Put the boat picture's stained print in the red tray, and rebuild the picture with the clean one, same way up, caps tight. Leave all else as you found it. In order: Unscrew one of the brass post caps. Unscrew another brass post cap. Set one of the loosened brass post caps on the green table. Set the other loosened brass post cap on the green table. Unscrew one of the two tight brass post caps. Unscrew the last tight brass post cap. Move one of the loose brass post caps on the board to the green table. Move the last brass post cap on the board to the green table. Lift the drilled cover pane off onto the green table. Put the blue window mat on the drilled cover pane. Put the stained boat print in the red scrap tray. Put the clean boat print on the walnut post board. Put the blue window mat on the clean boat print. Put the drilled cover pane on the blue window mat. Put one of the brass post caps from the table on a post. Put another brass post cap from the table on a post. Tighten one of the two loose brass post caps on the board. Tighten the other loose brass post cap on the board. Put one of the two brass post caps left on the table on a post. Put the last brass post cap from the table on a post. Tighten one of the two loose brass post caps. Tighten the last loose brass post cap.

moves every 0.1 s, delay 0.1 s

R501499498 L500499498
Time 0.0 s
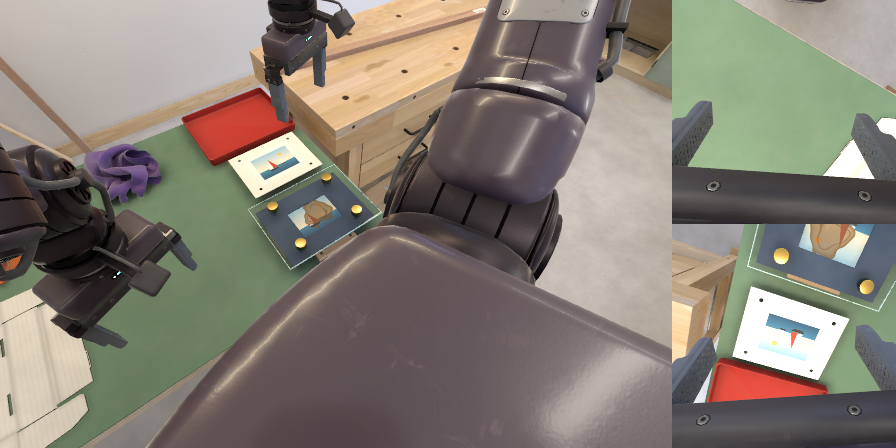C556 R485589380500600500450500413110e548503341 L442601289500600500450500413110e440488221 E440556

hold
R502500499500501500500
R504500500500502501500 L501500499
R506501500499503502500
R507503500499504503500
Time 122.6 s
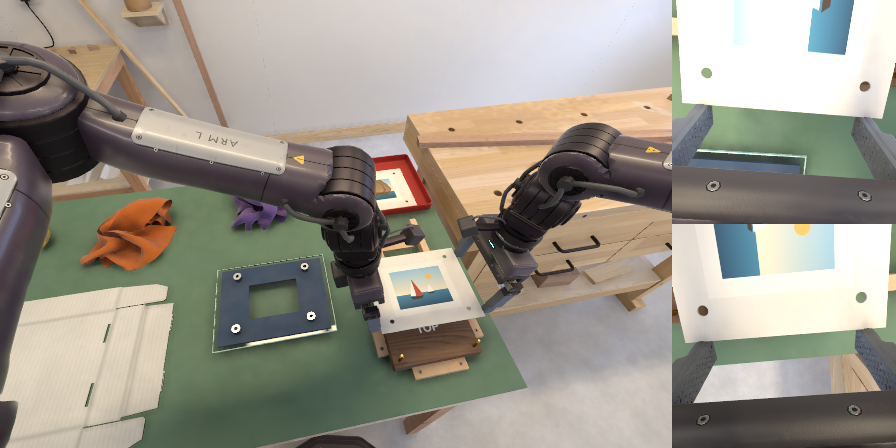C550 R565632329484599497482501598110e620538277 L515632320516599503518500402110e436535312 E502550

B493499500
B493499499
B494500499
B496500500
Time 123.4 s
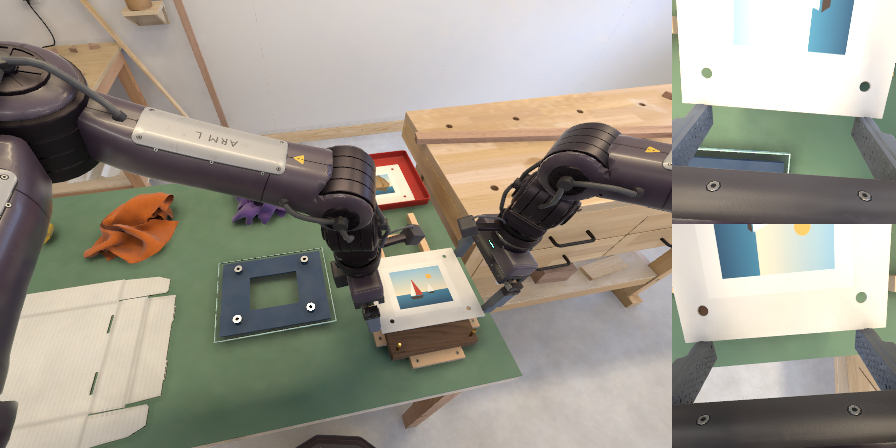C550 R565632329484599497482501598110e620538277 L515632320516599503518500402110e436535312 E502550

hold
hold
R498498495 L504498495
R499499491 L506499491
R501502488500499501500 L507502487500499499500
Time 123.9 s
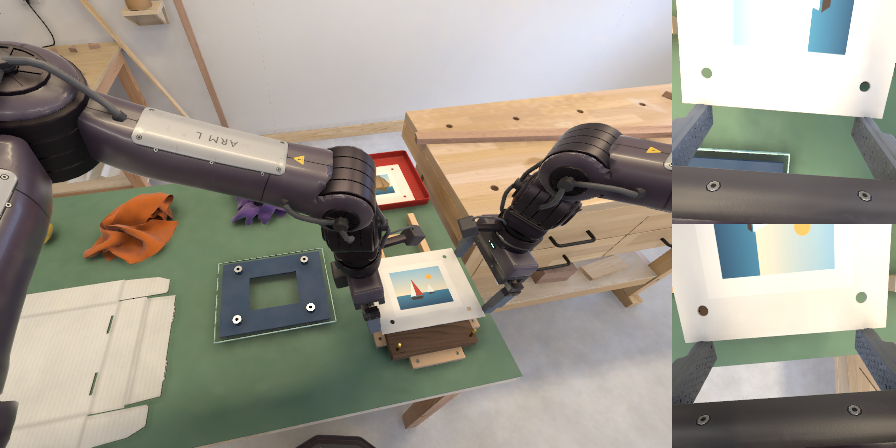C550 R566632329484599496482501598110e620538276 L515632320516599503518500402110e436535312 E502550

R502505486 L508504485
R501506486 L508506486
R500507488 L507506488
R499506492500499501500 L505506492
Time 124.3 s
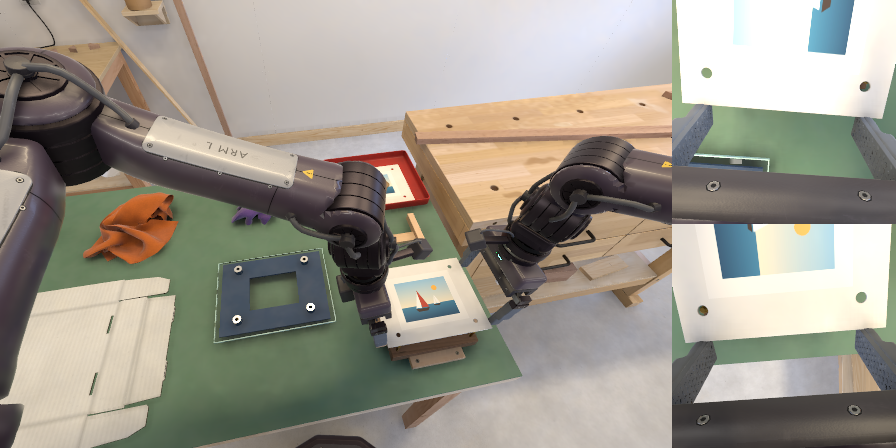C550 R568634324484599496481500598110e623539272 L518634314516599503519500402110e438537312 E502550

R497505496 L504504496
L503502499
R496500499
hold
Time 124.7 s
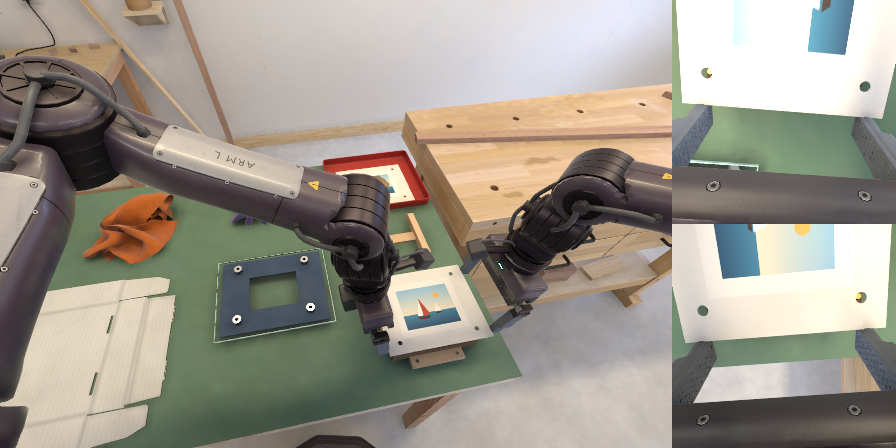C550 R568637322484599496481501598110e623540272 L518637312516599503519500402110e440538313 E502550

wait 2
R496500499 L503499499
R496502499 L503501499500500498500
R497503499 L503503499
R497504499 L503503499
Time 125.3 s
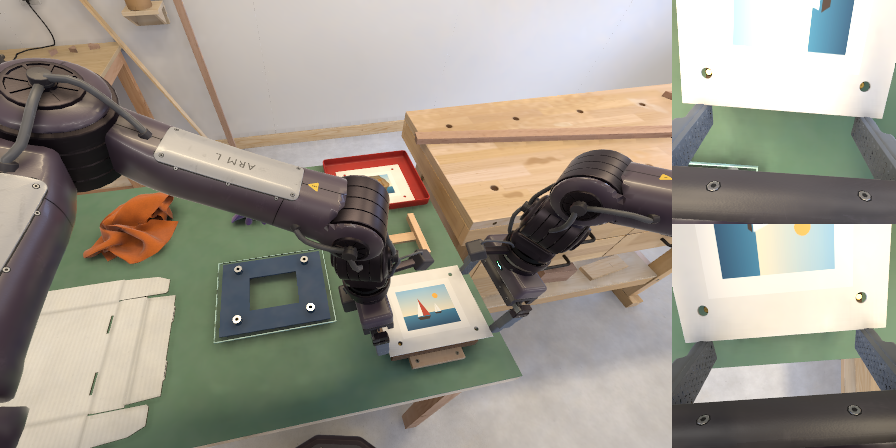C550 R568638322484599496481501598110e623540272 L518638312516599503520500402110e440539313 E502550

R496504498 L503504499
R496504498 L502505499
R496505499 L502504499
R496505499 L503504499
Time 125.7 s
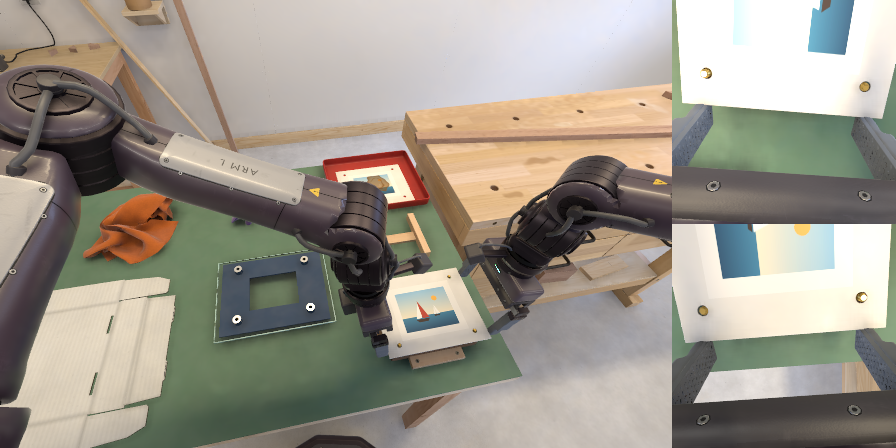C550 R568640322483599496481501598110e623541272 L518640312516599503519500402110e440540313 E502550

R497505499 L503504499
R497504499 L503504499
R496504499 L502504499
R496505499 L502505499
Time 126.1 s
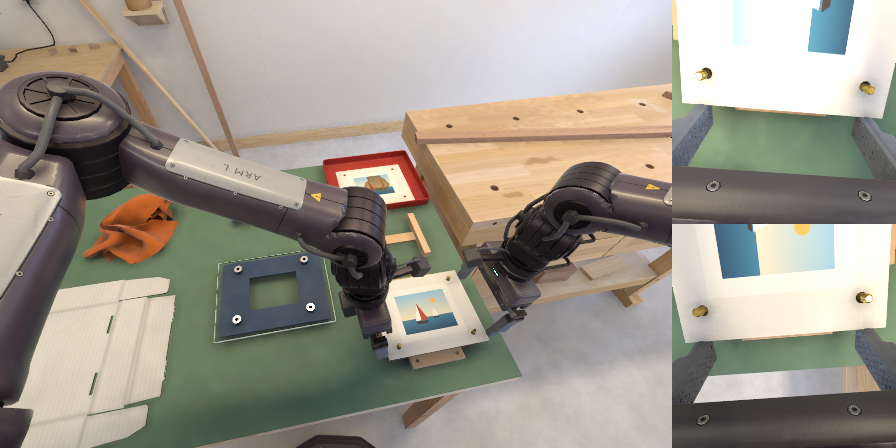C550 R568642322483599496481501598110e623542273 L518642312516599503520500402110e440541313 E502550

R496505498 L503505499
R496504498 L503504499
R496503499 L503502499
L503501499
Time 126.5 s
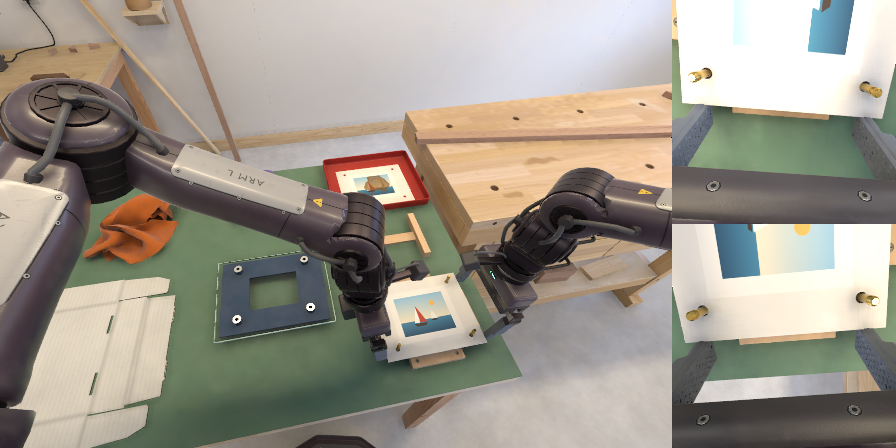C550 R568645322484599496481501598110e622543274 L518645312516599503520500402110e441543313 E502550

R496500499
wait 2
R497499499 L502498499
R498498499 L501498499
R500498500 L499499499
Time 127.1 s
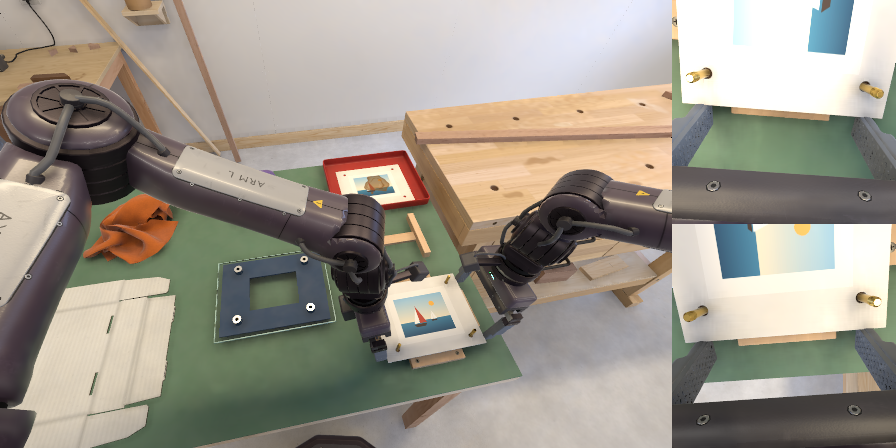C550 R568645322483599496480501598110e622543274 L518645312516599503520500402110e441543313 E502550

R502498500 L497498499
R503496500 L495496498
R503493499 L495492498
R502487499 L494484499500499500500
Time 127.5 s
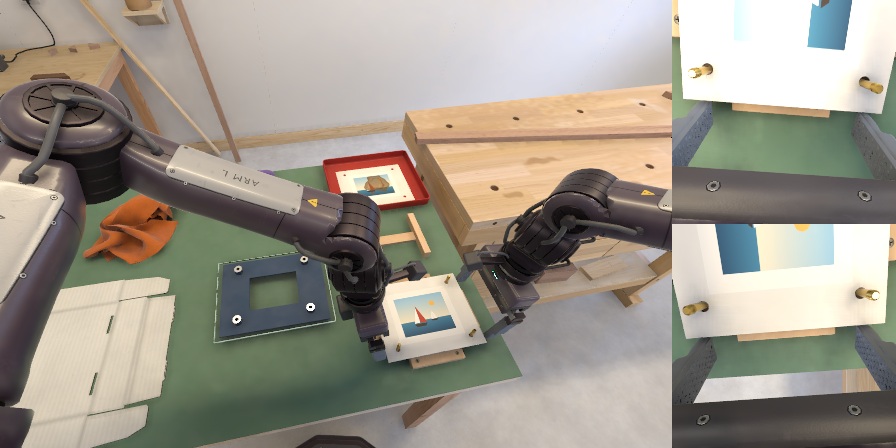C550 R569645322483598496480500598110e623543273 L518645312517598503519499402110e439543313 E502550

R501482499 L492476500500496500460
R501482500 L483473502500489501500
R501485500 L470476506500481502500
R502491500 L457483510499472503500
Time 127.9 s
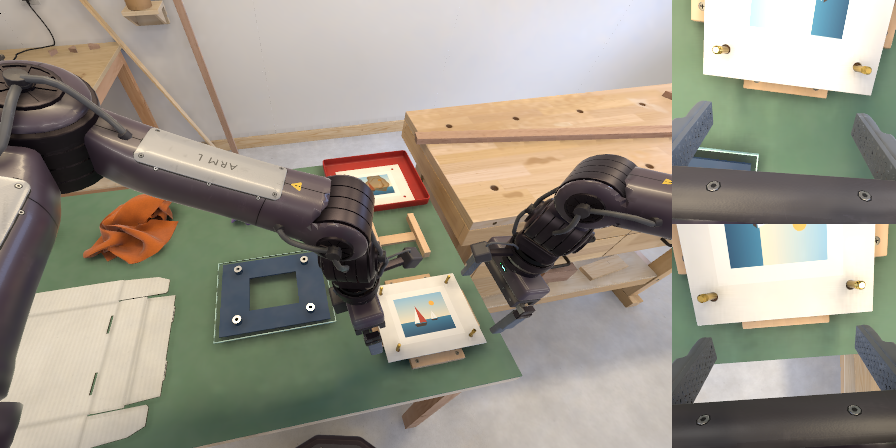C550 R570638323483598496480500598110e624542271 L513636313516599504527500404106e434538312 E502550

R503496500 L446490512498465504500e463494489
R504499500 L442494513497462504500e460495486
R504499500e499497501 L441497513497461503500
R504499500 L442500512497461503500
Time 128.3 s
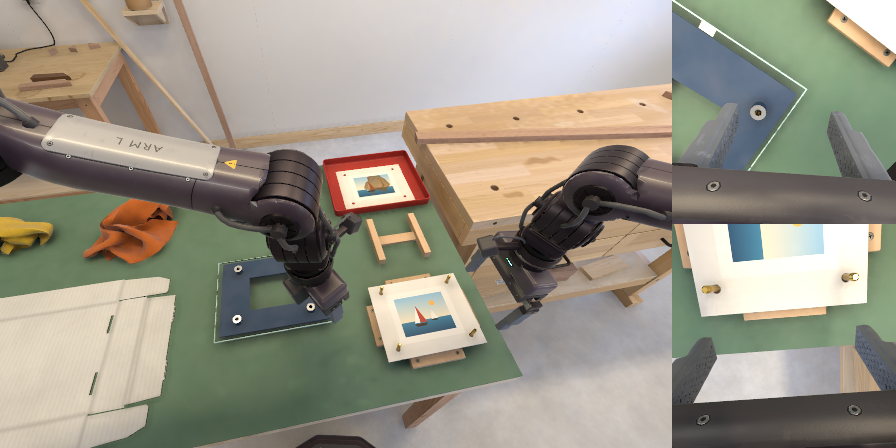C550 R572636323483598496480500598110e625541269 L492630318508599508570500428070e418535307 E502550

R504499500 L442502511496461502500
R504500499 L442504511495462502500
R503499500 L444506511496463501500
R503499500 L453509509497468501500
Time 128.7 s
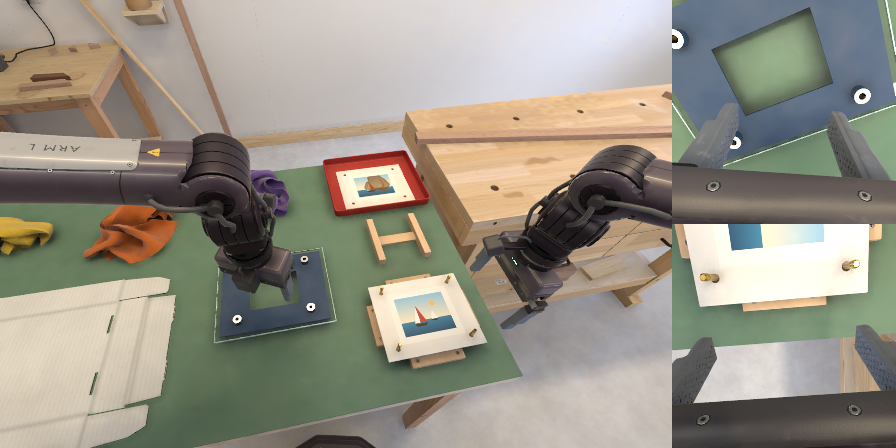C550 R574636323483598496480500598110e625541269 L467631323502600504598499480070e400538297 E502550

R503499499 L463510507497475501500e483505486
L478509503498485500500
L491507501500493500500
L497504500
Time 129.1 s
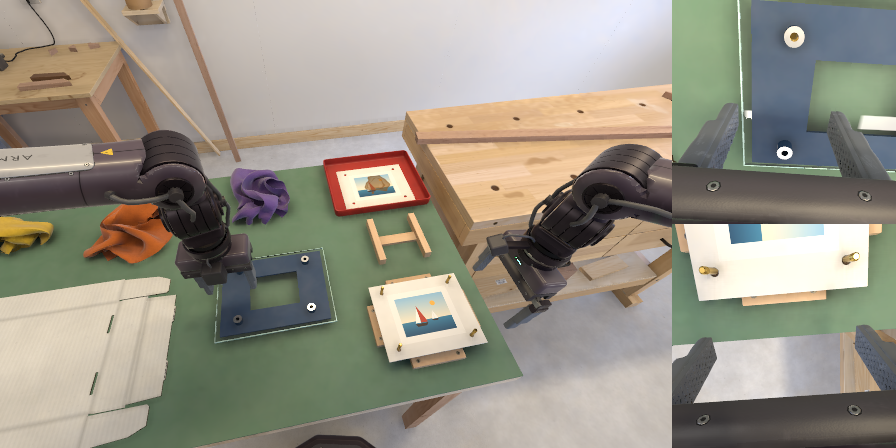C550 R576636324483598496480500598110e626541268 L451635326501600500598499518070e392540290 E502550

hold
L500500499
hold
hold
hold
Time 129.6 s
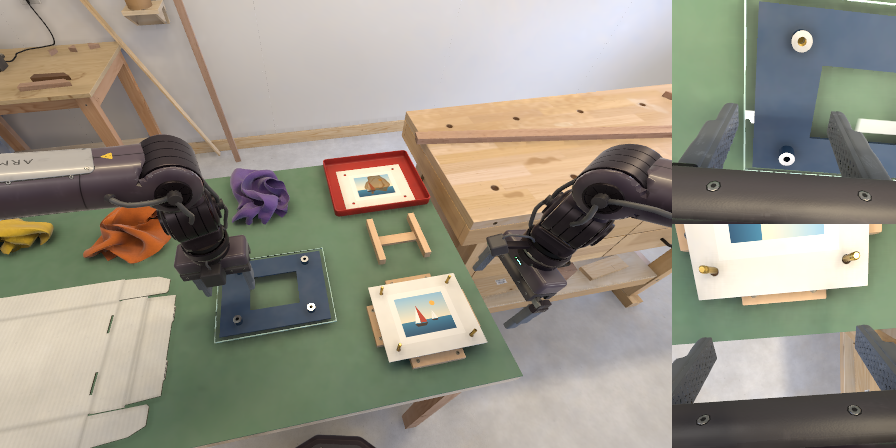C550 R576636324483598496480500598110e626541268 L450636326500600500598500520070e391541290 E502550

hold
hold
L500499499
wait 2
L500503499500500500491
L500507499
L500512499
L500514500500501500500
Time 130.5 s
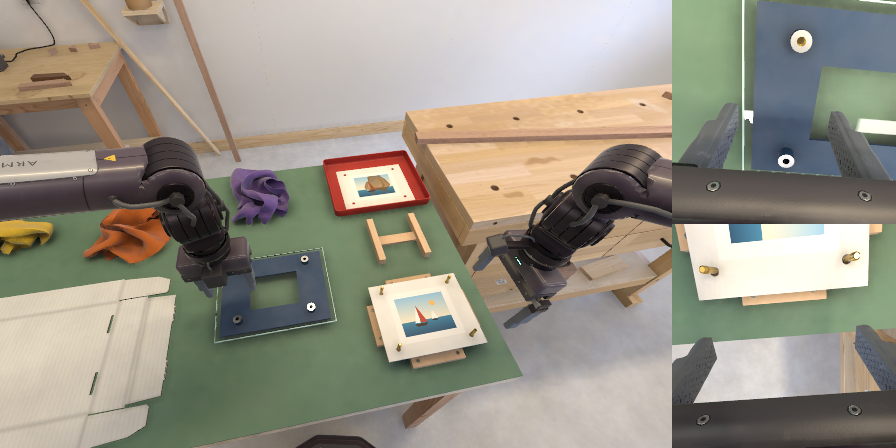C550 R576636324483598496480500598110e625541268 L450638326500600500598500520070e392542290 E502550

L500513499
L500510499
L500507499
L500504499
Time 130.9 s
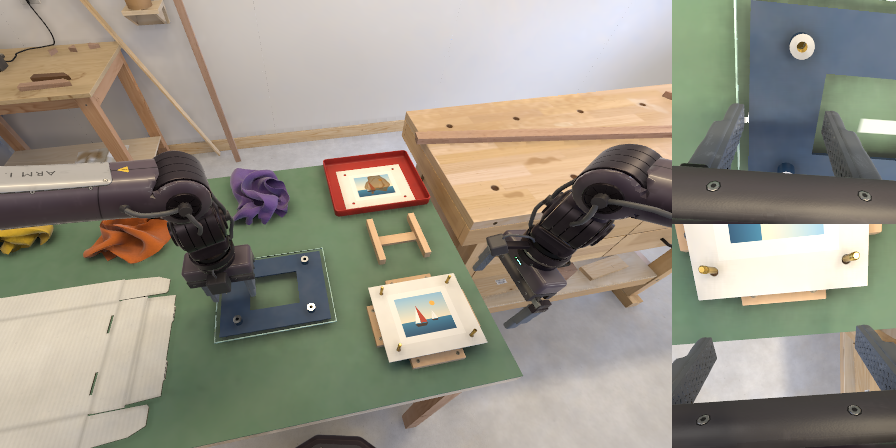C550 R576636324483598496480500598110e626541268 L451644326500600500598500519061e393544292 E502550

hold
hold
L499499499500500500497
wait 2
L500500499500500500494
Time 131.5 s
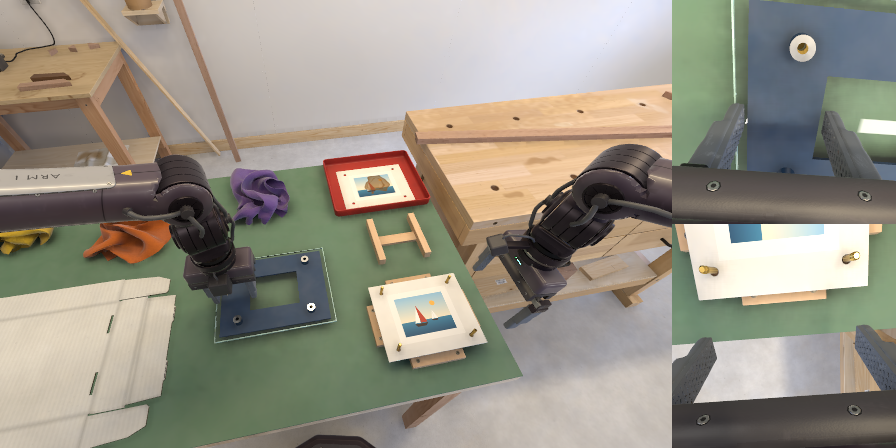C550 R576636324483598496480500598110e626541268 L450645326500600500598500519061e393545292 E502550

hold
L500500499500500500494
hold
hold
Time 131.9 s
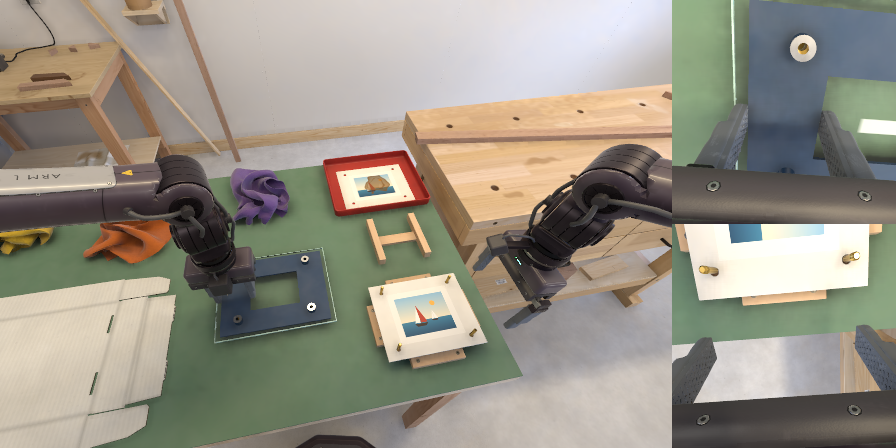C550 R576636324483598496480500598110e626541268 L451645326500600500598500519055e393545292 E502550

hold
L499497499
L499492499
L500484500
R500499499 L500478499
L500475499e500487498
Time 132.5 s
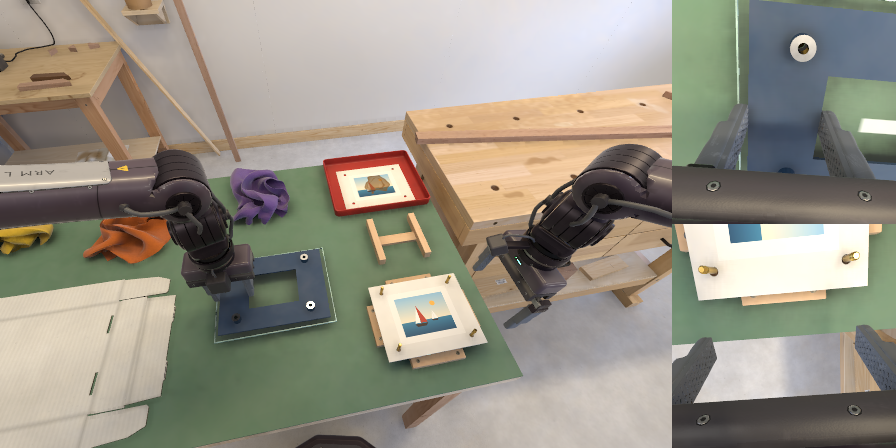C550 R576636324483598496480500598110e626541268 L450641326500600500598500519055e393543291 E502550

L500475499e501483498
L500481499e502485499
L500488499e501490499
L500493499e501495500
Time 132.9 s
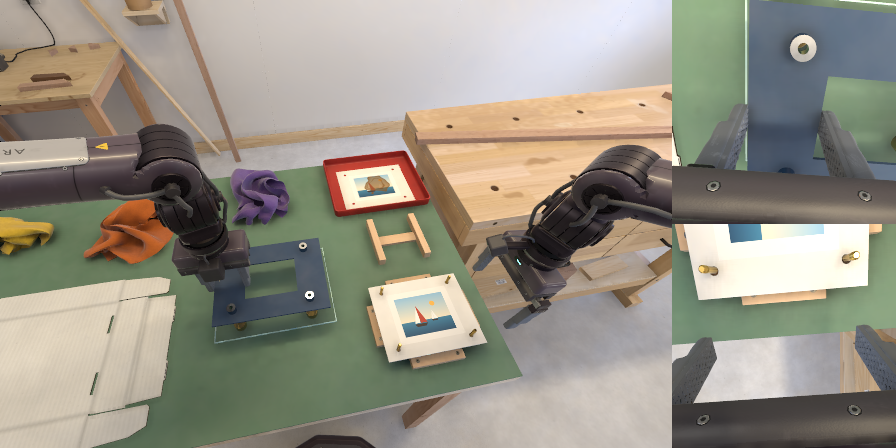C550 R576636324483598496480500598110e625541268 L450632327500600500598500519055e392538290 E502550

Le502498501
hold
hold
L502499499
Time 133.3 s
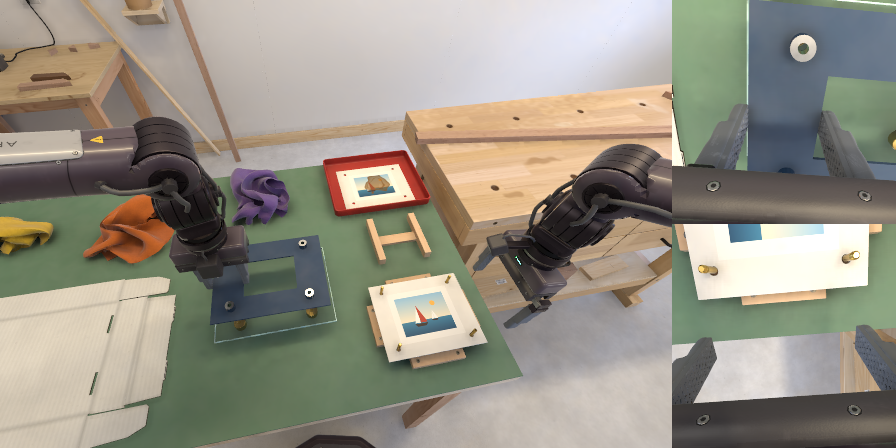C550 R576636324483598496480500598110e626541268 L451630326500600500598500519055e392536289 E502550

L504499499
L508500498
L511500497
L515499496
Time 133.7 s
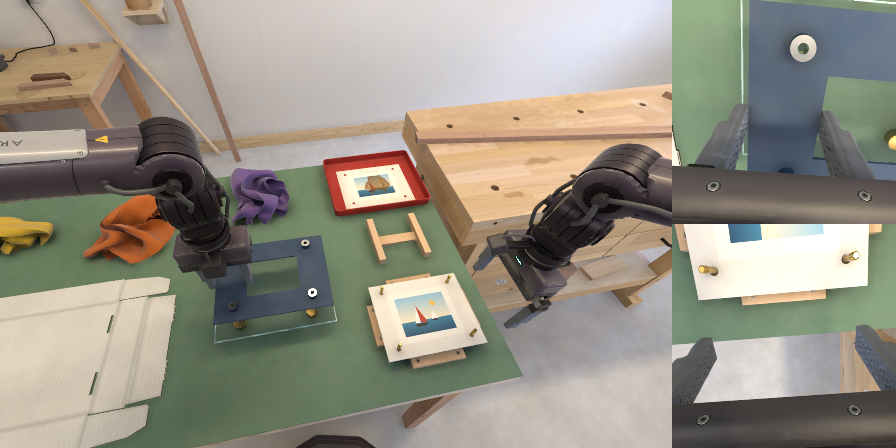C550 R576636324483598496480500598110e626541268 L453630326500600500598500519055e394536291 E502550

L519499495
L522499494
L524499495
L525500495
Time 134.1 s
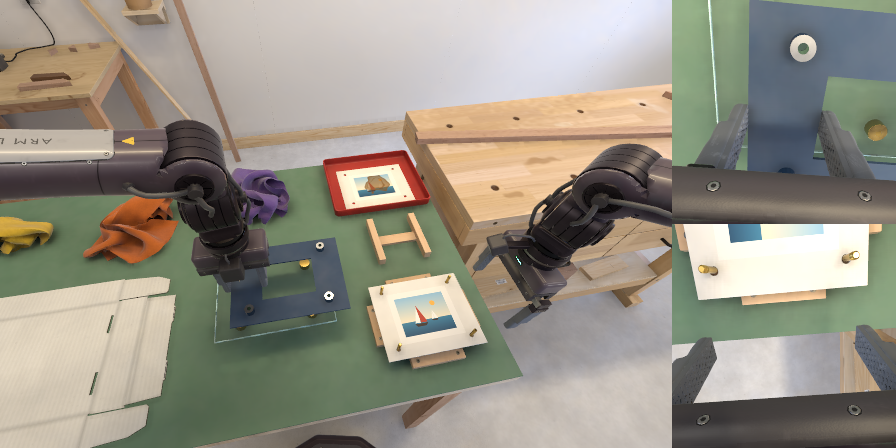C550 R576636324483598496480500598110e626541268 L461630325500600500598500519055e398535295 E502550

L525500494e521498514
L525499494e523493513
L525499494e525490512
L525499494e524492511
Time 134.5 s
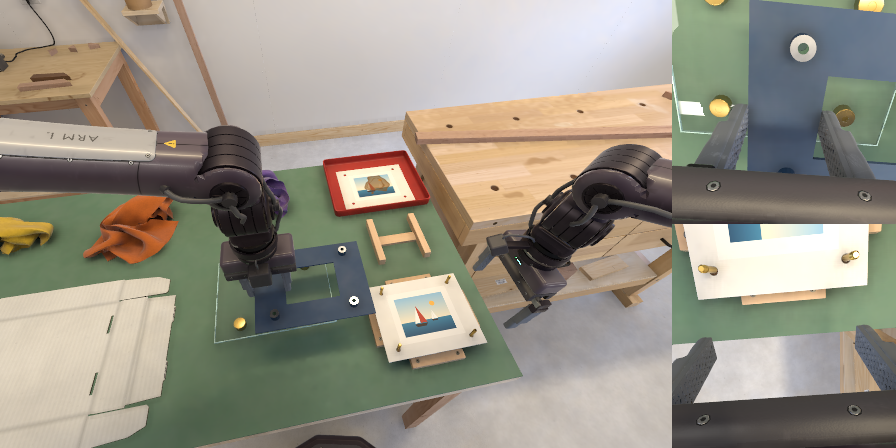C550 R576636324483598496480500598110e625541268 L472631323499600500598501519055e407534301 E502550

L524499494
L525499495
L525499495
L524499494
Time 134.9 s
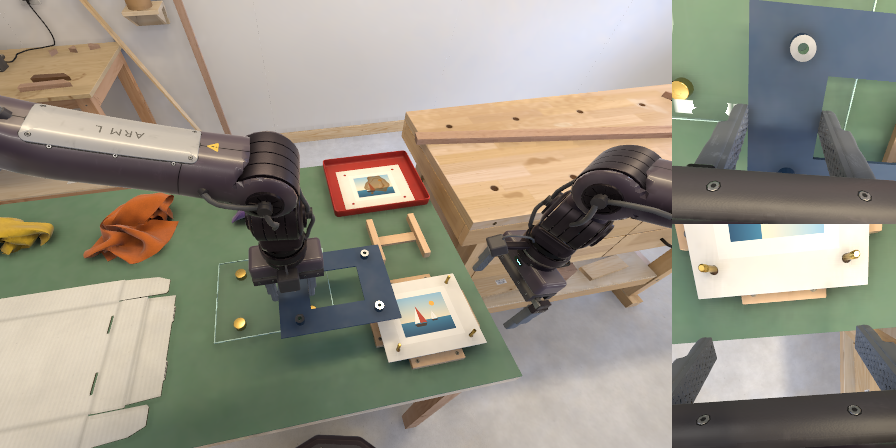C550 R576636324483598496480500598110e625541268 L483631321499600500598501519055e417532306 E502550

L524499494
L525499494
L525499494
L524499494
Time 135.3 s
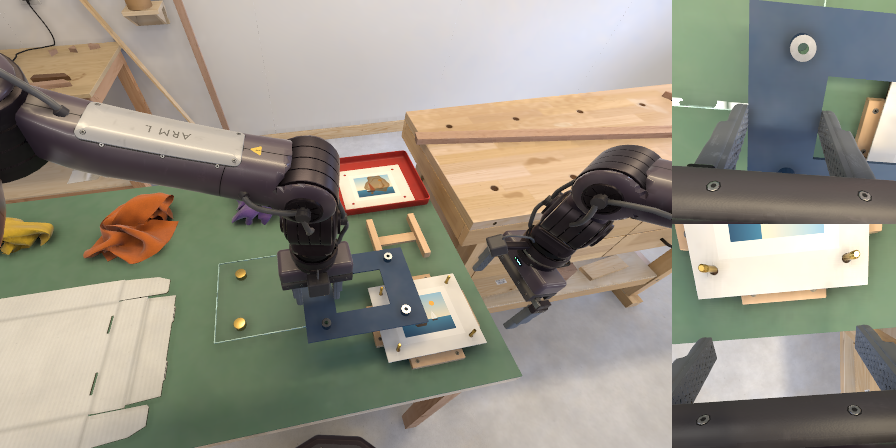C550 R575636324483598496480500598110e625541268 L494631319499600500598501519055e427533310 E502550

L524499494e524500504
L524499495e525500503
L524499495e525500502
L525499494500499499500
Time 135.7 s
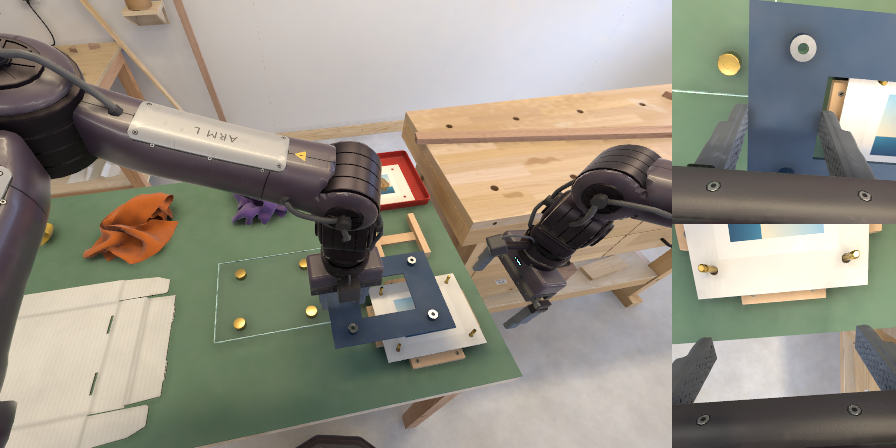C550 R575636324483598496480500598110e625541268 L505630317499600500598501519055e438534312 E502550

L525499494e526497500
L523501495e527493498
L521503496e524497498
L517504495
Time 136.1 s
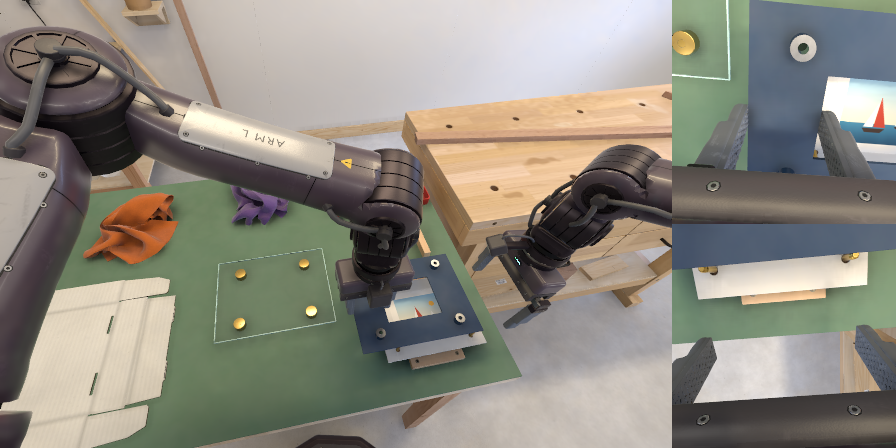C550 R575636324483598496480500598110e625541268 L517631315500600500598500520055e449532312 E502550

L514505496
L510506497
L506506498
L503504499
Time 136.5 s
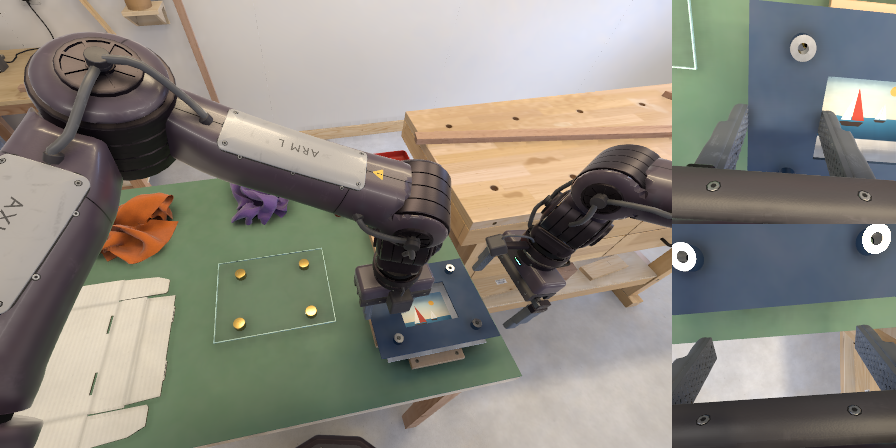C550 R575636324483598496480500598110e625541268 L523633314500600499598500520055e455534311 E502550

L500503499
L499502498
hold
hold
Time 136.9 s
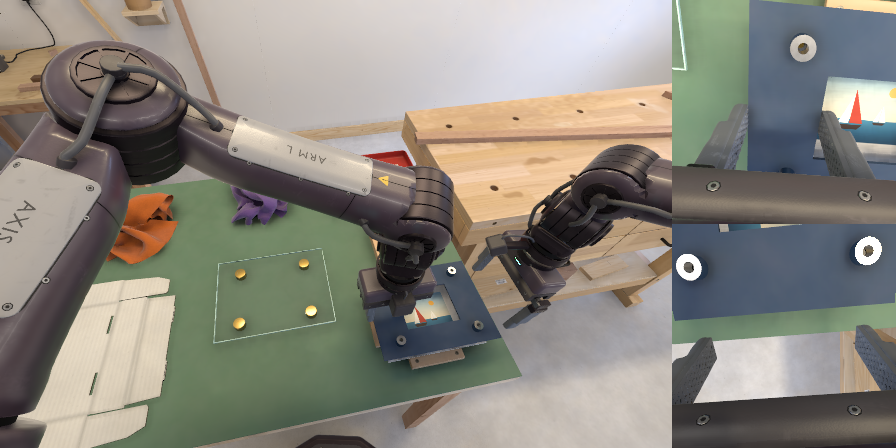C550 R575636324483598496480500598110e625541268 L524635314500600500598500520055e457535311 E502550

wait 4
L498499499
hold
hold
hold
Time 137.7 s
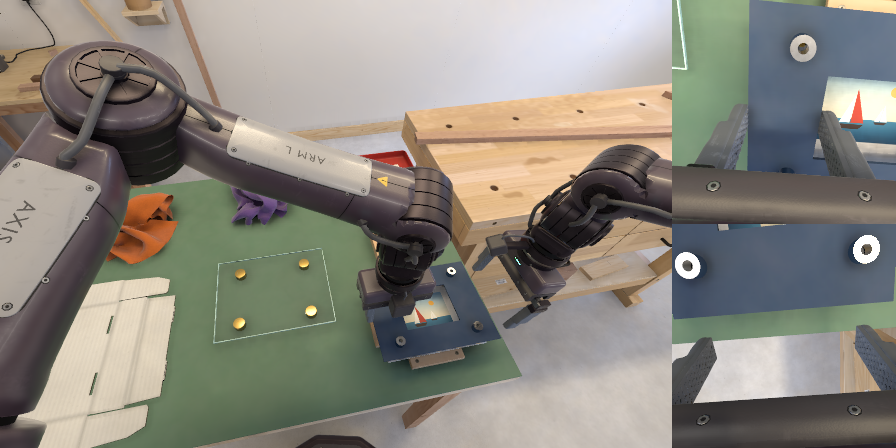C550 R575636324483598496480500598110e625541268 L524635314500600500598500520055e456535311 E502550

hold
L500500499
L500501499
L499503499
L499504499
L499504499
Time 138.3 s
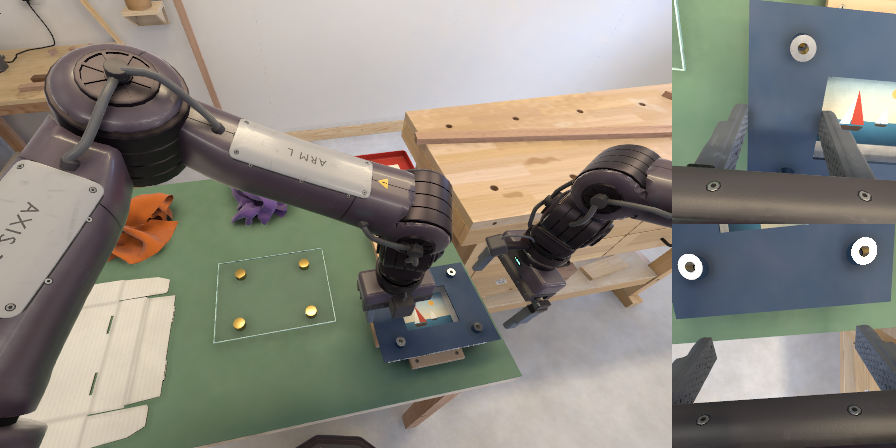C550 R575636324483598496480500598110e625541268 L524636314500600499598500520055e457536312 E502550

L499504499
L499505500
L499505500
L499505499
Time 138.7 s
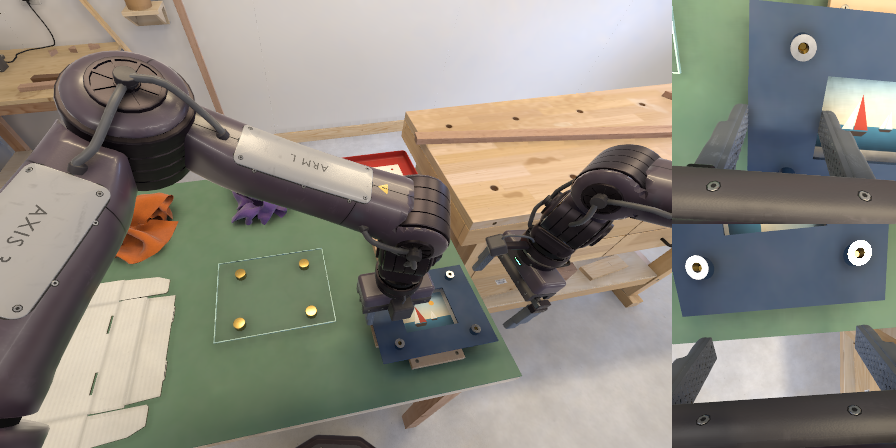C550 R575636324483598496480500598110e625541268 L524639314500600500598500520055e457537312 E502550

L499504498
L499504499
L499505499
L499505499
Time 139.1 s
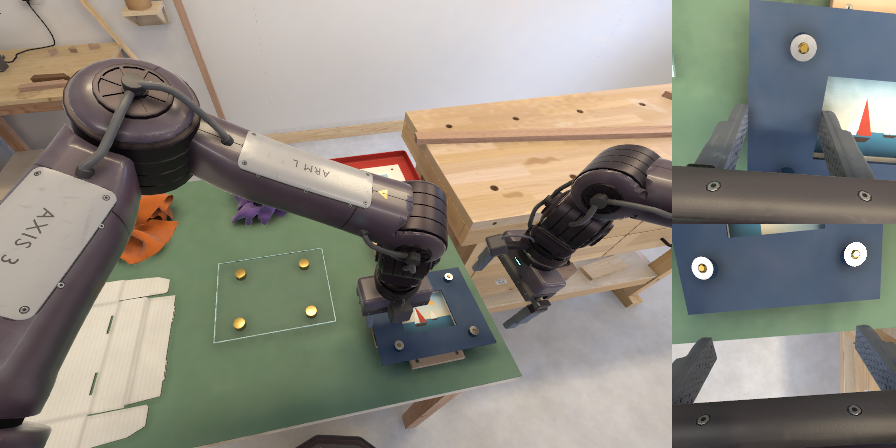C550 R575636324483598496480500598110e625541268 L524641314500600500598500520055e458538312 E502550

L499504499
L499502499
hold
hold
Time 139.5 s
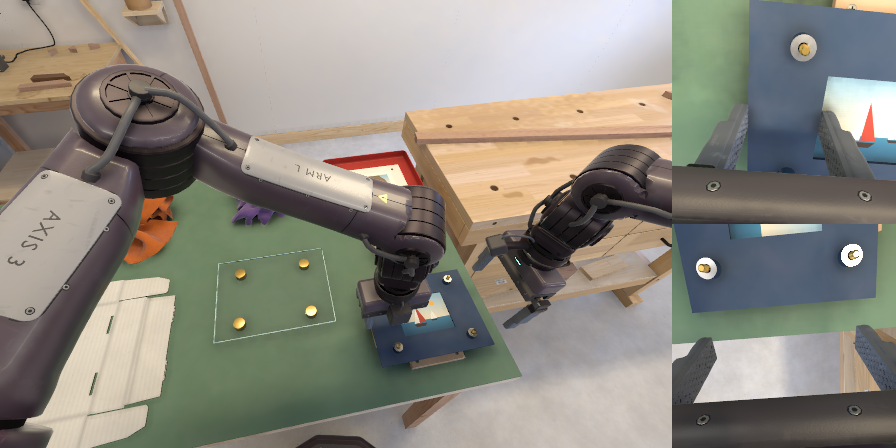C550 R575636324483598496480500598110e625541268 L524643314500600500598500520055e458540312 E502550

L499500499500500500510
L499500499500500500507
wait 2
L499498499
R499497499 L499492499
